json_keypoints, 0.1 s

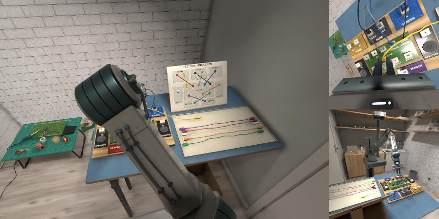R 624 119 957, 33 11 -94, -43 -87 -25, 11. Base. Head -16 43. Camera 4 127 1550, 70 -20 -68, -28 -96 0
{"arm": {"points": [584.6, 106.1, 1069.5, 630.6, 132.6, 960.7, 617.3, 105.8, 953.0]}, "base": [0.0, 0.0, 0.000], "head": [-0.281, 0.747]}

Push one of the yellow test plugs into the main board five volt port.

{"arm": {"points": [579.7, 150.8, 1065.4, 631.2, 164.8, 957.5, 624.6, 146.3, 953.7]}, "base": [-0.1, 0.0, 0.000]}
